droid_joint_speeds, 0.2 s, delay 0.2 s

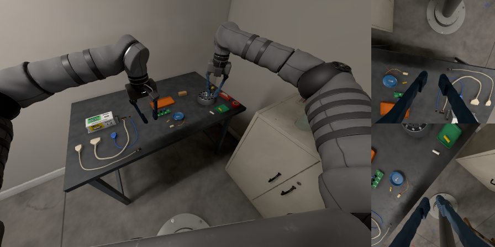R joints 97 33 -87 72 136 -118 99, 636 -219 256, 0 5 -100, -34 -94 -5, 15. L joints 98 30 -87 101 -121 119 -125, 501 96 250, -1 0 -100, -40 92 1, 27. Camera 99 -10 626, 68 -9 -73, -12 -99 0

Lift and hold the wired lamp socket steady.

[-0.09, -0.29, -0.09, -0.44, -0.28, 0.43, 0.59, 0.88, -0.29, -0.48, 0.04, -0.90, -0.25, -0.16, 1.00, 0.78]
